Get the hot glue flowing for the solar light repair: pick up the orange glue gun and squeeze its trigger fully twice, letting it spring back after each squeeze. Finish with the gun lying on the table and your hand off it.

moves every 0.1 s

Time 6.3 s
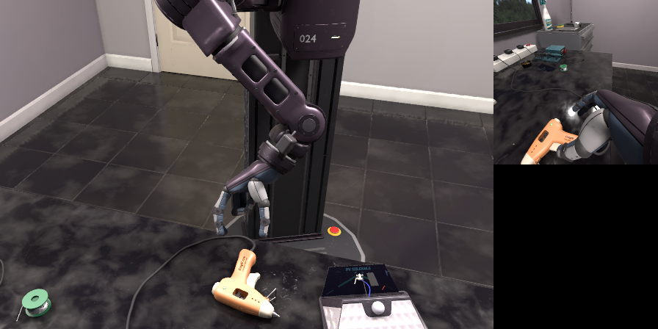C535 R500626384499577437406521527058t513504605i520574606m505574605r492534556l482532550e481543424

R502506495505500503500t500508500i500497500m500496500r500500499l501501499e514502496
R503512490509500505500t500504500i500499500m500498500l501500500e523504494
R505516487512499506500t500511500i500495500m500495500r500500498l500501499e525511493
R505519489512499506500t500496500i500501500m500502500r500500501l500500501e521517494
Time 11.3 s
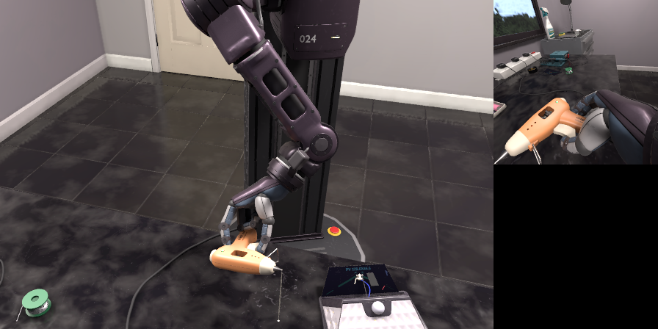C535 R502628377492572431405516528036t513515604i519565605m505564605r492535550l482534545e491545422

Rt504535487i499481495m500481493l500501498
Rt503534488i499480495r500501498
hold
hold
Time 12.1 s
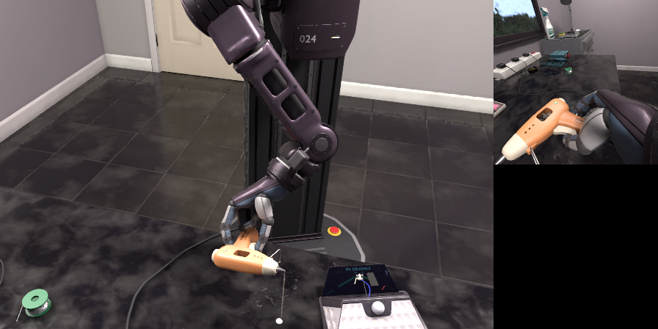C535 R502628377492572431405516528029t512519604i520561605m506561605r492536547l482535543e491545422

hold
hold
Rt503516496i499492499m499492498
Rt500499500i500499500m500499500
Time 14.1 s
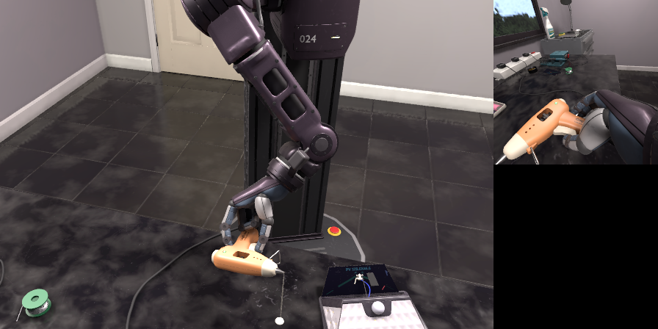C535 R502628377492572431405516528030t511519604i519562605m505561605r492534549l482534544e491545422

hold
hold
hold
Rt502523493r499501499l500501499
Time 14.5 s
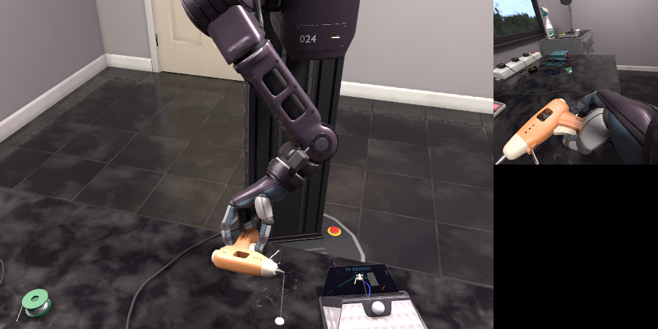C535 R502628377492572431405516528029t511519604i520562605m505561605r492535548l482534543e491545422

hold
hold
hold
hold
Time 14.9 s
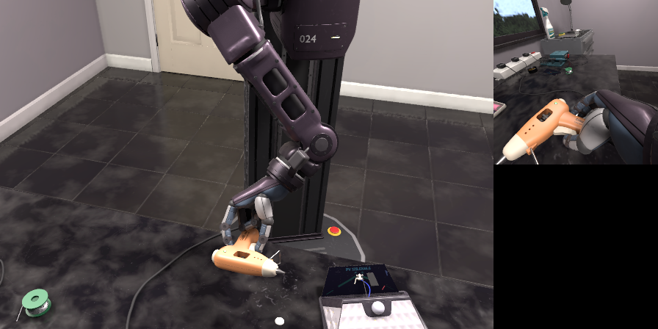C535 R502628377492572431405516528029t511519604i519561605m505561605r491536547l482535542e491545422

Rt501512497i500494499m500494498
Rt501500500i500499500m500499500
Rt500499500i500501500m500501500
Rt500502500
Rt502506500r501498508l501498507
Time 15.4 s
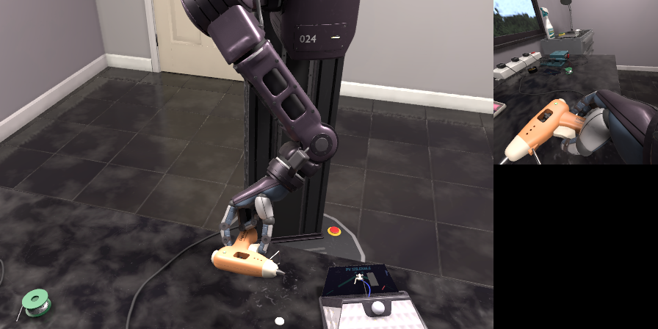C535 R502628377492572431405516528039t511512605i520565605m505564606r491536547l482535542e491545422

Rt502508499m501497499
Rr500499506l501498505
Rt502507499r500500501
R501500501t502507499i500496500
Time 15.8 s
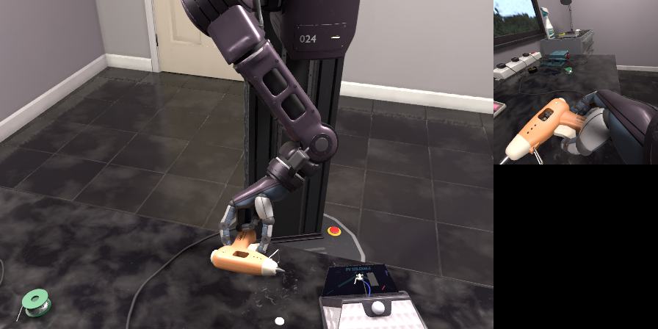C535 R502628377492572431405516528039t511513605i520565605m506565606r492534554l482533549e491545422

R501503501502500501500t501508499m500495499r500500499l500500499
R501507501505500501500r500501498
R501513500509499502500l500501499
R501519500513499503500
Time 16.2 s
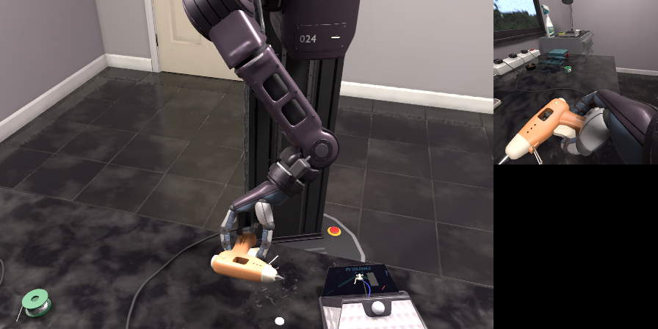C535 R502632377491577437405512528039t512513605i520565606m506565606r492534552l482533548e492547421

R501522499514499503500
R501521499514499503500
R501518500512499503500
R501515501509499502500
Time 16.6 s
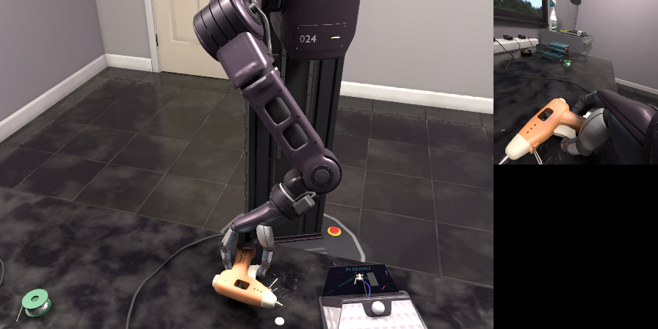C535 R502642377488588453404502529039t512513605i520565606m506565606r492535552l482534547e496555420

R501511501505499501500
R501508501
R501505501501500500500
R501503501
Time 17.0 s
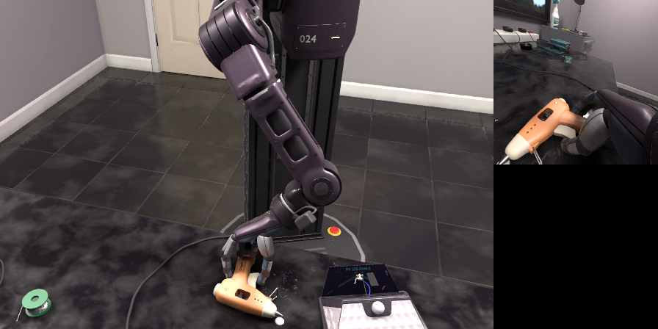C535 R502646377488590458404500528039t512513605i520565606m506565606r492535552l482534547e497559420

hold
hold
hold
Rt500506500i500497500m499497500
Rt500502500i500499500m500499500
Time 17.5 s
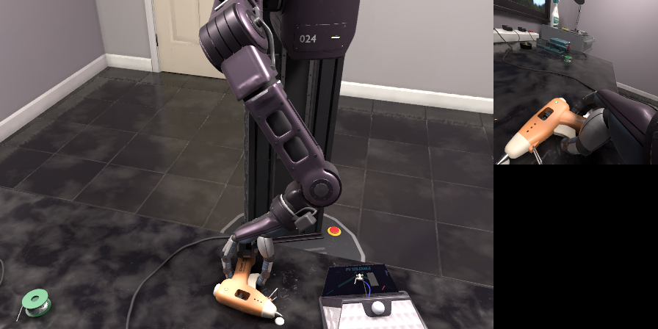C535 R502646377488590458404500528039t512513605i520565606m505565606r492535552l482534547e497560420

Rt500499500i500501500m500501500
Rt500497500i500503500m500503500
Rt500495500i500505500m500505500
Rt500493500i500507500m500508500r500500502l500500501
Rt501495500i500505500m500508499l500500502
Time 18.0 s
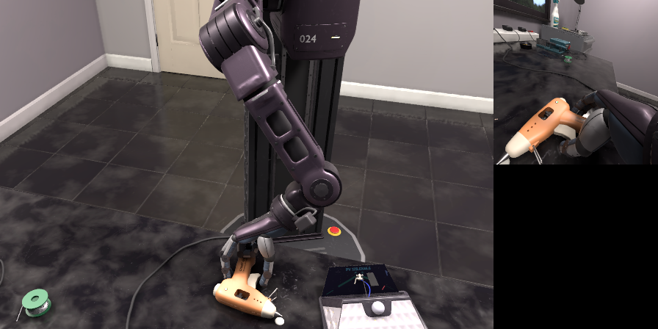C535 R502646377488590458404500528047t512509605i520569606m505568606r492535552l482534547e497560420

Rm500507499r500499503
R500499501t501496499i500504499m500506499r500500503l500500502
R500496501498500500500t500496500i500504500m500503500r500499503l500499502
R500492501496500499500m500501500
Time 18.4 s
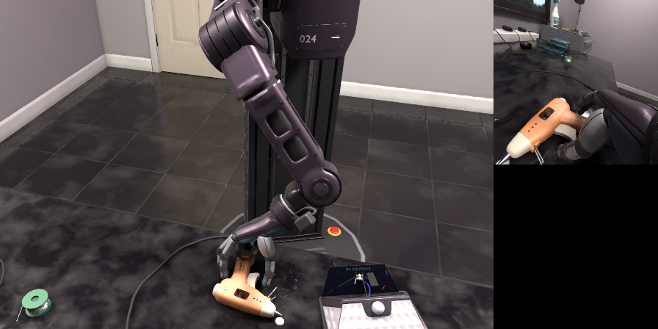C535 R502646377488590458404500528060t513504604i520575605m506578605r492534556l482533550e497559420

R501484503492501497500m500499500
R501478506489501496500r500500499
R502472510487502495500l500500499
R504469514486502494500e489470504
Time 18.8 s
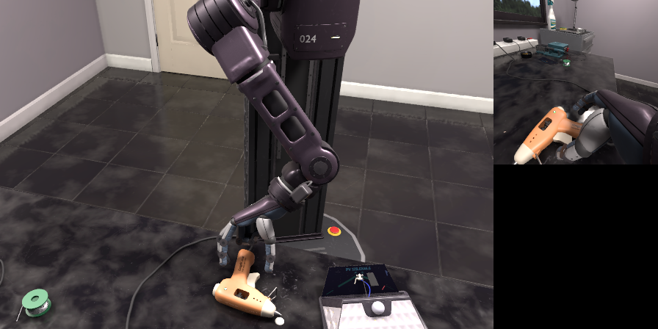C535 R502637379492583445405510529063t512502605i520577606m506577605r492533556l482533551e492551421

R505470517486501495500
R504475517488501496500
R504482513491501497500
R503488509494501498500e501487503
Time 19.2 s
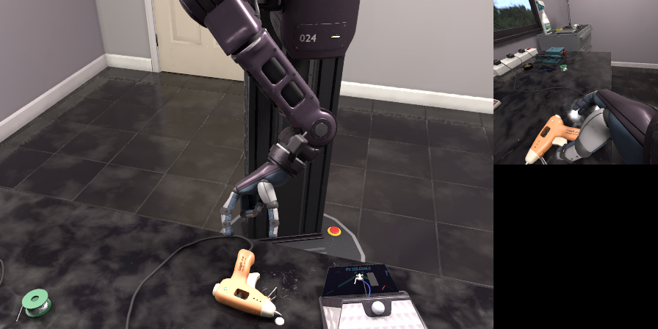C535 R504626385496573432406521527062t512502605i520577606m506577605r492533556l482533550e489541423

Re505493501
hold
hold
hold
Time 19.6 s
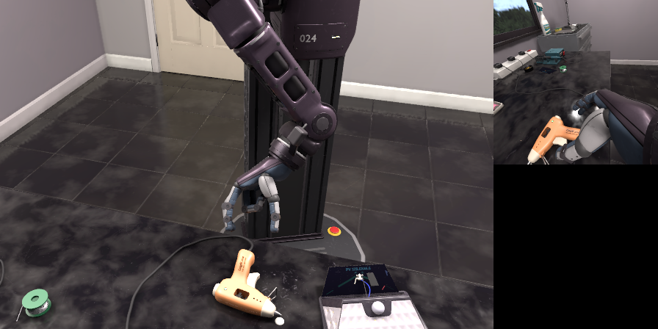C535 R504625386496571430406522527062t512502605i520577606m506577605r492533556l482533550e490539423

hold
hold
R501499501
hold
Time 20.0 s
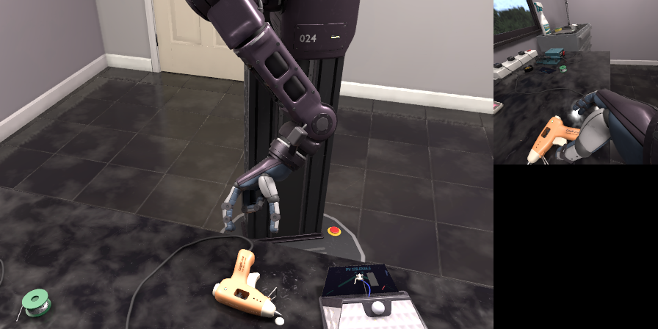C535 R504625386496571430406522528062t512502605i520577606m506577605r492533556l482533550e490539423

hold
hold
hold
hold
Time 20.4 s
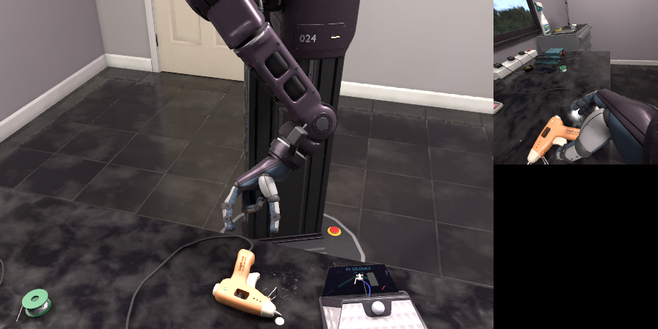C535 R504625386496571430406522528062t512502605i520577606m506577605r492533556l482533550e490539423

done
